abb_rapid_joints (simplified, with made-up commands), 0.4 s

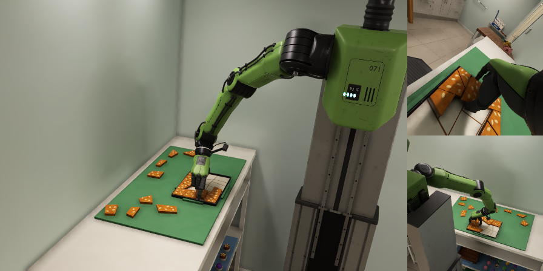R joints -59 40 47 57 28, -67 -484 882, 10 1 -99, 96 25 10, 43, tips 15 7 124, 15 86 125, 6 43 68, -10 41 60. Torso joints 926. Base. Camera 1148 16 1618, -86 -36 -36, -41 91 7
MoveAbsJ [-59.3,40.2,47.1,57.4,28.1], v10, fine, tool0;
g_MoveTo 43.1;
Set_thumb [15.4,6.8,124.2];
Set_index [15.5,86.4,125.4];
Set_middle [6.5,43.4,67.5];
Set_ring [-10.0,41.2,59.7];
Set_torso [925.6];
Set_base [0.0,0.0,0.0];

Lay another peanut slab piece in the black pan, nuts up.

MoveAbsJ [-59.2,40.4,47.6,57.3,28.2], v10, fine, tool0;
g_MoveTo 28.8;
Set_thumb [15.4,9.0,124.1];
Set_index [15.4,84.0,125.3];
Set_middle [6.5,43.4,68.2];
Set_ring [-9.9,41.2,59.6];
